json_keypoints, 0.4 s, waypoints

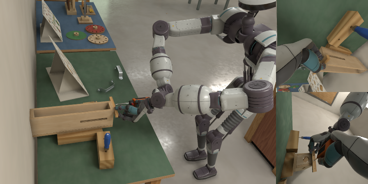R 784 162 966, 100 4 -7, 0 86 50, 36, tips 19 30 152, 31 84 155, 6 87 154. L 909 221 972, 88 -47 -8, 11 2 99, 5, tips 22 -41 153, 24 -76 155, 9 -56 79. Base. Camera 1193 1219 1888, -29 -75 -60, -96 26 13
{"right": {"points": [664.9, 157.3, 974.7, 784.3, 137.7, 951.9, 784.6, 185.8, 980.0], "thumb": [19.0, 29.7, 152.3], "index": [30.6, 84.3, 154.6], "middle": [6.4, 87.3, 153.9]}, "left": {"points": [804.0, 277.7, 981.6, 910.8, 221.5, 984.3, 908.1, 220.9, 959.2], "thumb": [22.0, -40.6, 152.7], "index": [23.5, -76.5, 155.0], "middle": [8.7, -55.9, 79.0]}, "base": [0.0, 0.0, 0.000]}

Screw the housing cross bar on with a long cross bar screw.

{"right": {"points": [678.2, 155.4, 975.2, 797.6, 141.4, 956.4, 798.1, 176.1, 977.3], "thumb": [25.9, 67.0, 139.7], "index": [29.6, 58.6, 145.7], "middle": [6.5, 74.2, 150.0]}, "left": {"points": [806.2, 277.9, 980.1, 912.8, 221.9, 980.0, 910.6, 221.3, 960.1], "thumb": [27.2, -60.6, 146.0], "index": [26.6, -55.7, 148.1], "middle": [8.7, -56.1, 79.1]}}
